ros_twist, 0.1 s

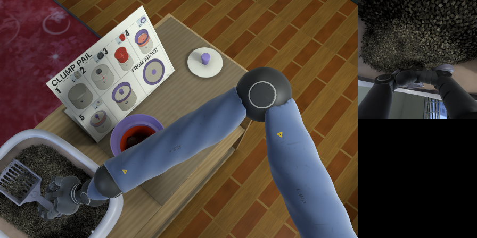R 866 164 87, 53 52 -67, -76 64 -11, 0, tips 0 -2 164, 15 -23 122, -15 32 178. Base. Camera 444 -28 1173, 30 -26 -92, -65 -76 0

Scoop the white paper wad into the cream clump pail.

twist: {linear: {x: -0.090, y: -0.041, z: 0.106}, angular: {x: 0.00, y: 0.12, z: -0.14}}
gripper: {position: 0.000}
thumb: {thumb_x: 0.000, thumb_y: 0.000, thumb_z: 0.000}
index: {index_x: 0.000, index_y: 0.000, index_z: 0.000}
middle: {middle_x: 0.000, middle_y: 0.000, middle_z: 0.000}
cmd_vel: {linear: {x: 0.000, y: 0.000}, angular: {z: 0.00}}
